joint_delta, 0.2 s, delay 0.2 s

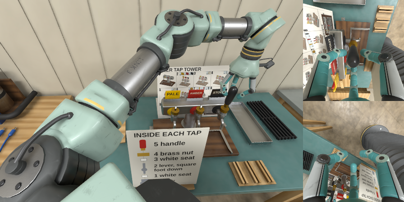R joints 120 55 -98 119 -107 118 63, 396 -260 369, 0 0 -100, -79 62 0, 35, tips 0 -25 147, 22 13 147, -22 13 146. L joints 107 16 -110 56 -101 105 -97, 632 148 310, 0 0 -100, -17 -99 0, 40, tips 0 28 146, 23 -15 146, -25 -13 146. Torso joints 389. Base. Head 45 42. Camera 86 58 670, 52 53 -67, 71 -71 0

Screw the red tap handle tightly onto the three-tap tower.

R500500500500500500501500t500500500i500500500m500500500 L557516487502508555486506t500503500i504499500m498498500 B500500500
